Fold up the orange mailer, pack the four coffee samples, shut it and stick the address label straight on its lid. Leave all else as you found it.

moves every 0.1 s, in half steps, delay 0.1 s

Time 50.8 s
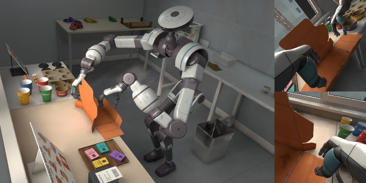C529 R419745658532592478416518449048t521524653i529592654m506593654e457678793 L475731612494599489599507514065t521485653i530400654m506399654e588737568

R470508483 L514500527511464496500
R467506483498500499500 L514502527510464495500
R467506480 L515510526508468496500
R467506480 L510528519505476497500
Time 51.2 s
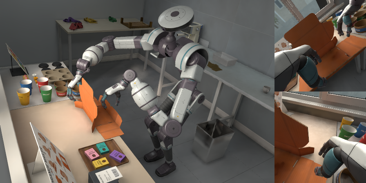C529 R412746653534591478416519449049t521524653i529592654m506593654e455679788 L478731618499600498591502542065t521485653i530400654m506399654e582742578

R470506480500500497500 L507546511503484497500
R472506484 L497560500503492497500e525516511
R478506486 L487562491e528510501
R484504491 L478556486500500500500e520506498
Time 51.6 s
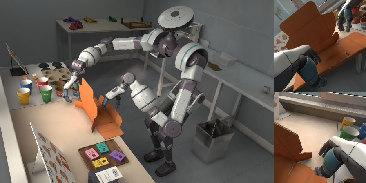C529 R405747649535591478416520449049t521524653i529592654m506593654e453681782 L479741620500600500586499552065t521485653i530400654m506399654e585747583

R491502495 L472546484e513504500
L473538485500500500500e504502501
L479532487501500498500e502500501
L487524491504500495500
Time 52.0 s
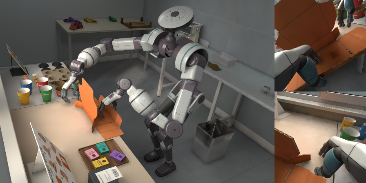C529 R404748648535591478416520449049t521524653i529592654m506593654e452682780 L473751617501600500586499552065t521485653i530400654m506399654e587747583

L490516494508500491500
L493514496510500485500i500498501
L493514496511500481500i500497501
L495516496511500478500m500497501
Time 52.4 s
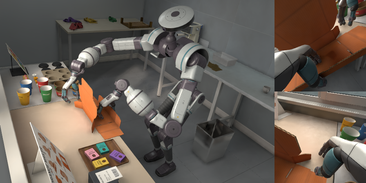C529 R404747649535591478416519449049t521524653i529592654m506593654e452682780 L472751616507600505585491552063t522485653i529403654m506401654e584747584

L497516497511500478500i501495501
L498518499511502481500t499499500i501493501m499497501
L500520500509502484500m499496501
Li501492501
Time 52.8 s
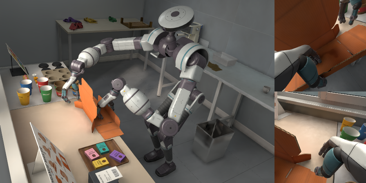C529 R404748649535591478416519449049t521524653i529592654m506593654e452682780 L471750615516598511584480550063t521485653i529403654m506401654e579746585

L502522501i501491502
Li501490502m499496502
Lm500495502
Li501488501
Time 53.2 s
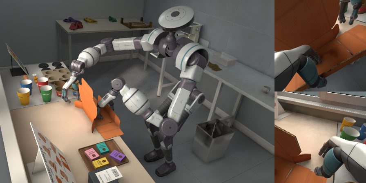C529 R404747649535591478416519449049t521524653i529592654m506593654e452682780 L471750615517598511584479550063t521485653i529403655m505400654e578745585

hold
R494504498 Lt500499501i501487501
R493504496 Li502486501
Lt501499500i502486500m500496501
Li502485500
Li502485499m500496500
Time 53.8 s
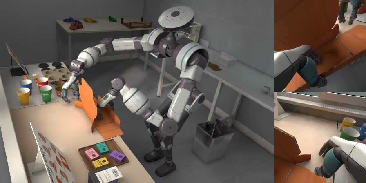C529 R404747648535591478416519449049t521524653i529592654m506593654e452682780 L471750615517598511584479550063t522484654i530403655m506399655e578745585

Li502484499
R501504493497502497500
R509504484490502494500 Li501483500
R522506471482504490500e505510504
R534506460476506485500e508516506 Li501483500
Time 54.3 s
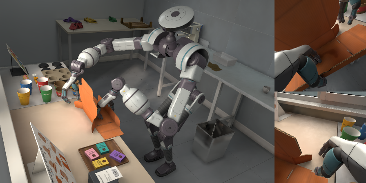C529 R404747648536590476416519449049t521524653i529592654m506593654e452683780 L471750615517598511584479550063t522484653i530402654m506399654e578745585

R549504471476508485500 Li501482500
R564504502482506490500 Lt500501500
R575500532488502498500 Li502481500
R583504550490500505500 Lm499497502
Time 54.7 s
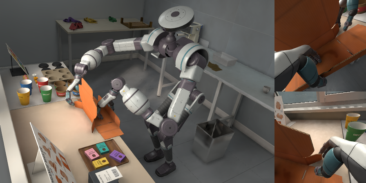C529 R416747642542581460416519450049t521524653i529592654m506593654e455686785 L471750615518598512584479550064t522484653i530402654m506399654e578746585

R598512533490498512500m501496500 Lt499500500i502480500
R604516501488498521500i500498500m501497501e535512548
R588512470482498527500m500499500 Lm500498501
R568512445481498528500
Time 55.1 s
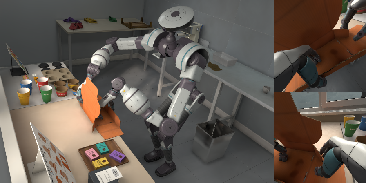C529 R434748649533582453414506450049t521524653i529593654m506592654e463686799 L471750616517598511584479550066t521485653i530399655m505398655e578745585

R543510431481498528500i501498500 Lm500498501
R513508429482500527500 Lt500499500
R494508442487500521500 Li501486500
R490508463491500513500
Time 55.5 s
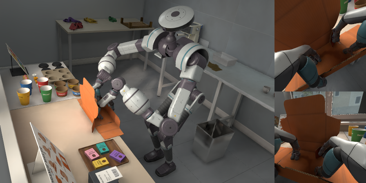C529 R443749636516580443416481450047t521524653i530591654m506592654e468700795 L471750615517598511584480550067t521485653i530396655m505398655e578745585

R491506479i500501500 Li501487500m500499500
Rm500503501 Li500490500
R493504499e492486501 L500526500503500490500t501494500i500501500m500503499
R487504512505498494500m501504501e487468510 Lt501488499i500507500m500505499
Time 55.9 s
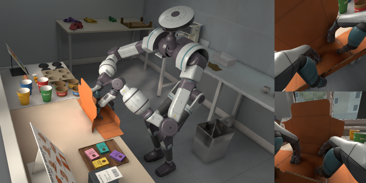C529 R442749631511579439417474451046t521524653i530591654m505590654e470706792 L471750616517598511584480550068t521485653i530396655m505398655e578745585

R476500535510498485500m500504501e481442523 Lt501484498i500510499m500507498
R463496565516498475500 Lt500490499i500507500m500503499
R460492584519500472500m500504500 Li500507500m500503500
R462492591524500475500m500500499 Lt500497500i500506501
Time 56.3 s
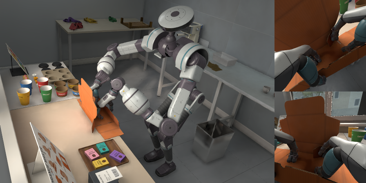C529 R439749638518581444415484450049t521524653i530592654m506593655e466696796 L470750615517598512584480551055t522477653i530399654m505404653e578745585

R476496590527500486500 Lt500499500i500504500
R491496584530500502500m500498500 Lt501500500
R516500577522500508500 Lt500501500i500503500m500499500
R545502567509498502500
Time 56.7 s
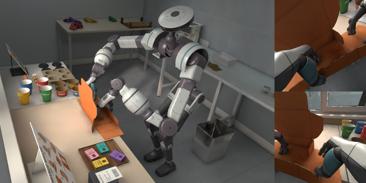C529 R435748657525587458414501449049t521524653i530592654m506593654e466681805 L470750615517598512584480551055t521478653i530399654m506405654e578745585

R562506542494498495500e531472547 Li500502501
R558506500483500489500e516492521 Lt500499500
R531506461482500487500 Lt500499500
R482506438487500491500 Lt500499500
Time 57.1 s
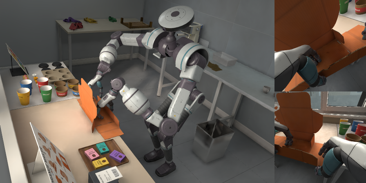C529 R446748666527586457414501449048t521524653i530592654m506592655e472676814 L470750615517598512584480551058t521480653i530398654m505405654e578745585

R451506424492500494500 Lt500499500
R450504413 Lt500499500
R477502407e460544421 Lt500499500
R513506401t507512501e468552420 Lt500503500m500497500
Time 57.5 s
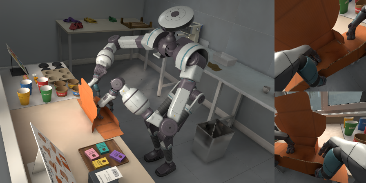C529 R440748652531582451414502448059t515513653i530592654m506592655e466683804 L470750615517598511584480551058t521480653i530399654m505404654e578745585

R540512406t514518501e482558432 Lt500505500i501501501m500495501
R554512430t519521502e495554454 Li502499501
R548510456t518517501i500494499m500497499e502542473
R529508472t516527499i499485497m500492498 Li503497501
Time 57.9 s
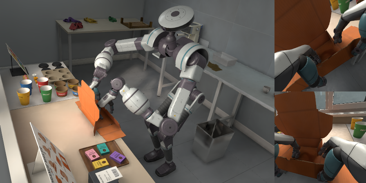C529 R444748639533582453415503447062t506510651i530592654m506592655e461690792 L471750615517598511583480552061t521483653i528402654m505401654e578745585

R509506487t516538494i499478494m500488496 Lm501499500
R489504507t514538493 Li504497501
R470502532t512506502i501514503m500507502 Lm500499500
R451494561t510493503
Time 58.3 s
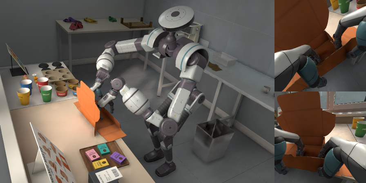C529 R449748636532582453415503447032t512526651i529574650m506583652e462692791 L471750614517598511583480552065t521485653i528398654m506400655e578745585

R446492588496504502500t506488503m500510503 Li503503501
R461496598493508499500t503493501i500506501e538446582 Li502504501
R482500592488514498500t500497500e545452580 Li502505501
R500502577484520500500t498501499e548464573
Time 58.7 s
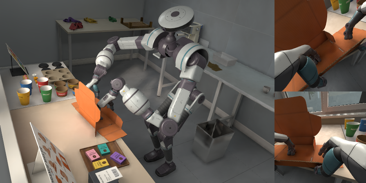C529 R441747649530581450414501449047t524524654i530591654m506592654e467683805 L470750614516598511583480552067t521485653i530396654m506399655e578745585

R515506565482520500500t497502499 Li502506501
R519510558483518499500 Li502506501
R514512551486518498500
R512514547486516498500 Li502507500
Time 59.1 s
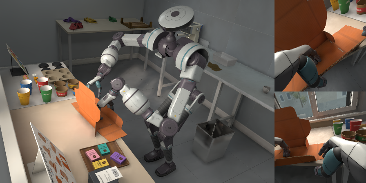C529 R441747665523575437408496461048t522523653i530592655m506592654e477678819 L470750614516598511583480552067t521485653i530397655m506399655e578745585

R512514544486516498500
R511514543486514498500 Li501507500
R509516542487514500500 Li501507500
R506518542487514500500 Li501507500
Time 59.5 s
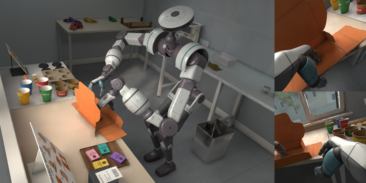C529 R444749676515567427404493474048t522524653i530592655m506592654e486676827 L470750614516598511583480552066t521485653i531398655m506399655e578745585

R508518541486514498500e526492522
R509518542486514498500 Li501507501
R509516539487514500500 Li500507501
R506510526492510501500
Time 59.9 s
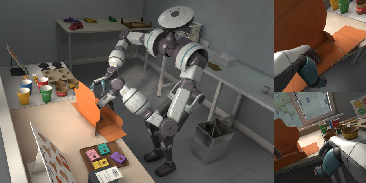C529 R446752685507559420402491485048t522524653i530592655m506592654e492674832 L470750615516598511583480551066t521485653i531399655m506399655e578745585

hold
R497502500498502499500
Li500507500
hold
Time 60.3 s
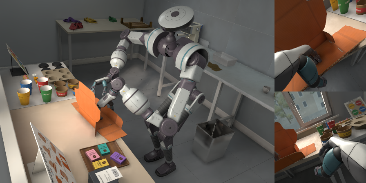C529 R447753688503556417401491490048t522524653i530592655m506592654e494674833 L470750615516598511584480551065t521485653i530400655m506399655e578745585

hold
Li500506499
hold
R500500500
L508524506
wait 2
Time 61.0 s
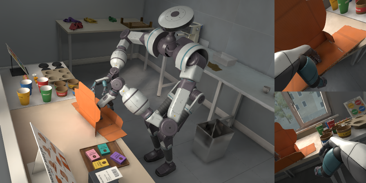C529 R447753688503556417401491490048t522524653i530592655m506592654e494674833 L470750615517598511584480551065t521485653i530401654m506399654e578745585

L506514505i500504500
L503504503i500504501m500501501
L499496502
R500500500 L497488500i500497500
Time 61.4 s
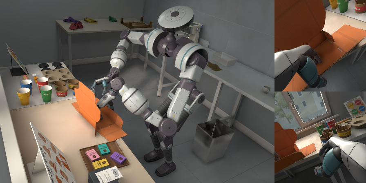C529 R447753688503556417401491490048t522524653i530592655m506592654e494674833 L470750615518598511584478551063t521485653i530404654m506398654e577745585

L498488499i500496500
Li500496500
L500500500
Lm500500499
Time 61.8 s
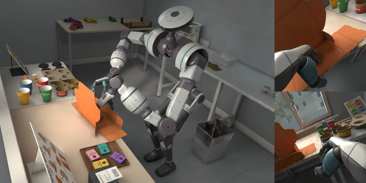C529 R447753688503556417401491490048t522524653i530592655m506592654e494673833 L470748615521597513583476550064t521485653i530400655m506400655e575744585

Lt500498500i500502500m500503499
R500496500 L502502501499500502500t500495500i500505500m500506500
R500492500 L502502501499498502500m500505500
R501486498503498500500 L503502503497496503500t500501500i500505500m500505500
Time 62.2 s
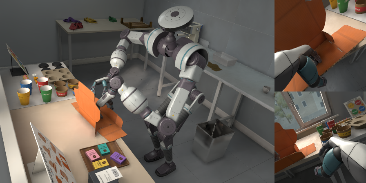C529 R447753688503556417401491490048t522524653i530592655m506592654e493673833 L470748615520597512583476550061t521484653i530402655m506402654e575744585

R500486494504496501500 L505502504496496505500t500502500i500506500m500505500
R498488490509494502500 L505502504496496505500i500506500m500505500
R496492486516490503500 L505502504496496505500i500506500m500505500
R495494485519488503500 L505500504496496505500i500506500m500505500
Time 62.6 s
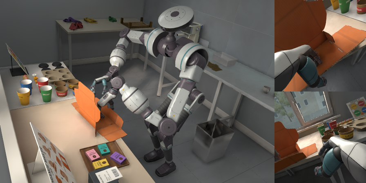C529 R447750687506560420401491486048t522524653i530592655m506592654e492671833 L471749616517598511582480553053t521484653i530410655m506410654e576745585

R494494482519486503500 L506502502498496506500i500506500m500505500
R497494482519486503500 L506502502498496506500i500506500m500505500
R496494480519486503500 L506502505496496505500i500506500m500505500
R497496482519486503500 L505500507496496505500i500506500m500505500
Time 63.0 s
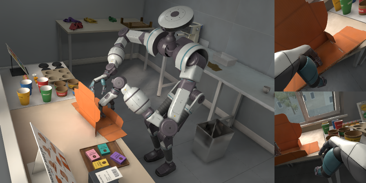C529 R446750683512570430403491476048t522524653i530592655m506592654e489670831 L472749616513599509581485556047t521484653i530417655m506416654e578746586

R496496483519486503500 L505502504496496505500i500506500m500505500
R496496483520486504500 L505502504496496505500i500506500m500505500
R496496480520486504500 L505502504496496505500i500506500m500505500
R496496480519488503500 L505502504496496505500i500506500m500505500
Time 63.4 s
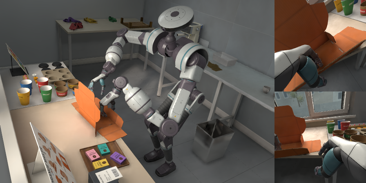C529 R445749680516579441407493465048t522524653i530592655m506592654e485671828 L473749617509599506580489559040t521484653i530425655m506422655e580747586

R497496482519488503500 L505502504496496505500i500507500m500505500
R497496482519486503500 L505502504496496505500i500507499m500505500
R498496480519486503500 L505502504496496505500i500506499m500505500
R497496482519486503500 L506502502496496505500m500505500
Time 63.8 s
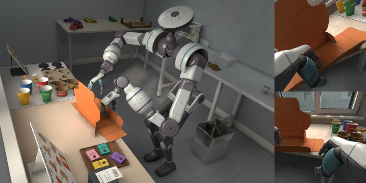C529 R445748677519586453410496457048t522524653i530592655m506592654e481674824 L473749618506600504579493561034t521484653i530432655m506427655e582748587

R497496482519488503500 L506502502498496506500i500502500m500505500e510500495
R498496487514492502500 L506502505498496506500t500494500i499500500m500502500
R499498492507496501500 L505500504496496505500t500489499i500502499m500500499
L505500504t500485499i500505498m500501499
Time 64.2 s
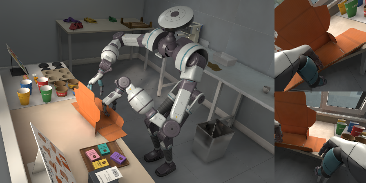C529 R444748674521592466414501449048t522524653i530592655m506592654e477677818 L474749618501600501577498564027t521481653i530435655m506433655e584748586

R500500500500498500500 L503502503499498502500t501484498i500508497m500503498
L502502501t501486498i499510497m500505498
Lt501489498i499509498m500506499
Li500508498
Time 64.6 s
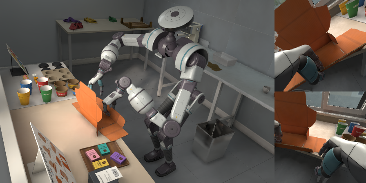C529 R444748674522592466414501448048t522524653i530592655m506592654e476678818 L475750619500600500576500565005t522464651i529441653m506436652e584749587

L502500501500502500500t500493499i500508497m500505500
L503500505500504500500t500492499m500504500
L505502510500508500500m500504499
L508502515500516500500t500491498
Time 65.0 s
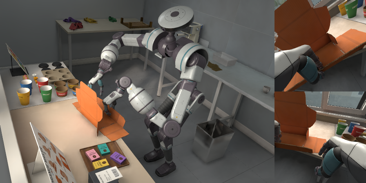C529 R444748674522592466414501448048t522524653i530592655m506592654e476678818 L475749619500600500577500564001t522463652i530442653m506441653e585749587

L512502520500520500500t500491498i499508497
L512502520500518500500
L508502515501514498500i499509496
L504502508501510498500
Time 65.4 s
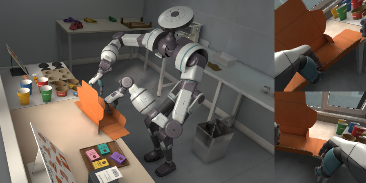C529 R444748674522592466414501448048t522524653i530592655m506592654e476678818 L477749623500600500584501554000t522462652i529442653m506443652e587749585

hold
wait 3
Li500510496m501500500
hold
R500498500
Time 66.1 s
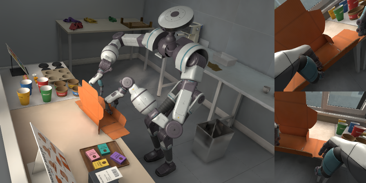C529 R444748674522592466414501448048t522524653i530592655m506592654e476678818 L477749623500600500586500551000t522462652i529441653m506443652e588748584

hold
hold
L502500501500500500500
L500500500
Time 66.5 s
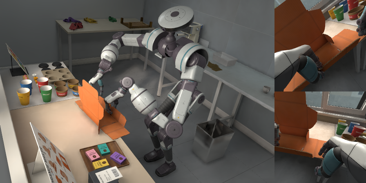C529 R444748674522592466414501448048t522524653i530592655m506592654e476677818 L477749623500600500586500551000t523463652i530442653m507443652e588748584

L498502499500504500500
L496502499500510500500
L494500498500516500500
L493500496500520500500
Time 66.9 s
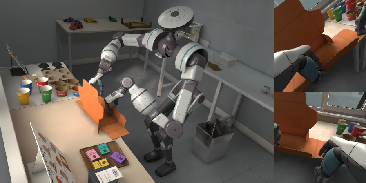C529 R444748674522592466414501448048t522524653i530592655m506592654e476677818 L477749623500600500588500548000t523463652i530442653m507443652e588748584

L494502495500520500500
L495502496503514500500t498490498i499508497m500501500
L497500497503508500500
hold
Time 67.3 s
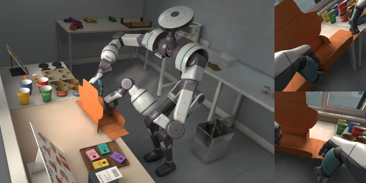C529 R444748674522592466414501448048t522524653i530592655m506592654e476677818 L476749623500600500593499537000t523463652i530442653m507443652e589746580

hold
hold
R508502488498498499500
R516504475496494499500
R527506460494490498500
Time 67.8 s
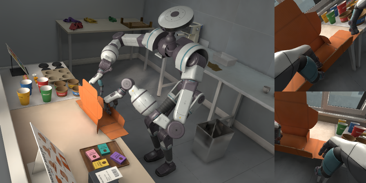C529 R445748674522592466414501448048t522524653i530592655m506592654e476678818 L476749623501600500593499537000t523463653i529442653m507444652e589746580

R534506450494488498500e485530471
R537506447494488495500e483530470
R536504455494490495500e486526473
R532504475497498497500
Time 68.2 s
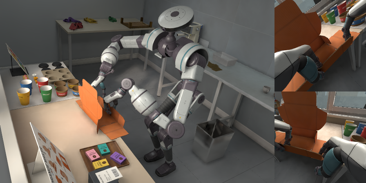C529 R452749663527589464419501441048t522524653i530592655m506592654e473684812 L476749623500600500593499537000t523463653i529442653m507444652e589746580

R528502495497506500500
R528500508498512499500
R528500513498512499500 Lt497489497
R527500512500512500500
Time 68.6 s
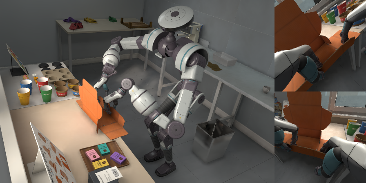C529 R458749661527588462418501443048t522524653i530592655m506593655e474687811 L476749623501600500593499537000t523463653i529442653m507444652e589746580

R522500511500510500500
R515500507500508500500
hold
hold
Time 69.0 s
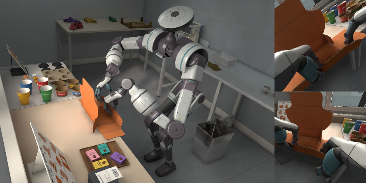C529 R462749663524588460414501450049t522524653i530593655m506593655e476688813 L476749623500600500593499537000t522463652i529443653m507444652e589746580

hold
hold
Lt499493498i500505498
Lt500498500i500501500
Lt500501500i500499500
